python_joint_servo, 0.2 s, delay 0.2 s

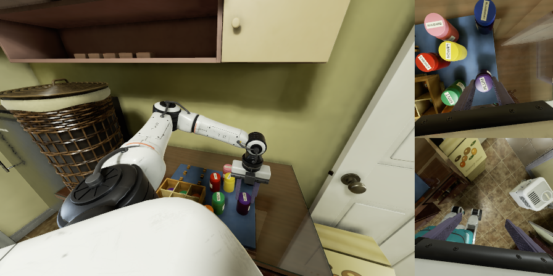R joints 151 52 -111 118 -45 99 -117, 303 -218 392, 0 0 -100, 0 -100 0, 128. L joints 101 71 -114 110 -91 76 -92, 406 362 93, 0 0 -100, 76 -65 0, 49. Torso joints 360. Base. Head 65 29. Camera 108 83 581, 37 79 -48, 91 -42 0
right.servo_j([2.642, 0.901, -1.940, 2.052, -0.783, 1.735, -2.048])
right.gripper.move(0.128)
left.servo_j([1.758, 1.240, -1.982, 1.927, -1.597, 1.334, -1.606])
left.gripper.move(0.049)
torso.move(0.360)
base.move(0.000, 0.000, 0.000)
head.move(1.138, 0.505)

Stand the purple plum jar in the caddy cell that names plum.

right.servo_j([2.643, 0.903, -1.939, 2.054, -0.782, 1.735, -2.047])
left.servo_j([1.828, 1.264, -1.924, 1.951, -1.540, 1.447, -1.613])
left.gripper.move(0.039)
head.move(1.135, 0.505)
